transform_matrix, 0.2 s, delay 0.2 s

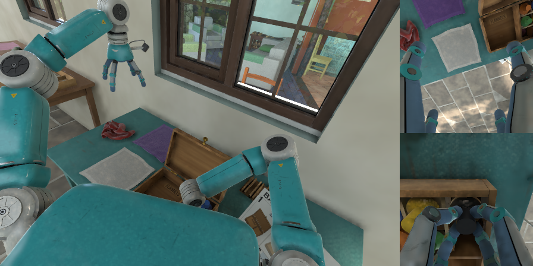R 255 -42 77, 0 1 -100, -35 94 1, 19, tips 0 -17 123, 16 0 123, 0 16 124, -16 0 123. L 500 282 506, 0 0 -100, 0 -100 0, 126, tips 0 73 123, 73 0 123, 0 -73 123, -73 0 123. Base. Camera -104 -91 811, 78 10 -61, 20 -97 10
right matrix: -0.937 -0.349 0.001 0.255 -0.349 0.937 0.008 -0.042 -0.004 0.007 -1.000 0.077; gripper: 0.019; thumb: 0.000 -0.017 0.123; index: 0.016 0.000 0.123; middle: 0.000 0.016 0.124; ring: -0.016 0.000 0.123
left matrix: 1.000 0.003 -0.003 0.500 0.003 -1.000 0.001 0.282 -0.003 -0.001 -1.000 0.506; gripper: 0.126; thumb: 0.000 0.073 0.123; index: 0.073 0.000 0.123; middle: 0.000 -0.073 0.123; ring: -0.073 0.000 0.123
base: 0.000 0.000 0.000

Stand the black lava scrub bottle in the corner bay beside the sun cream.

right matrix: -0.937 -0.349 0.001 0.255 -0.349 0.937 0.008 -0.043 -0.004 0.007 -1.000 0.077; gripper: 0.020; thumb: 0.000 -0.018 0.123; index: 0.018 0.000 0.123; middle: 0.000 0.017 0.124; ring: -0.018 0.000 0.123
left matrix: 1.000 0.002 -0.004 0.499 0.002 -1.000 0.001 0.282 -0.004 -0.001 -1.000 0.506
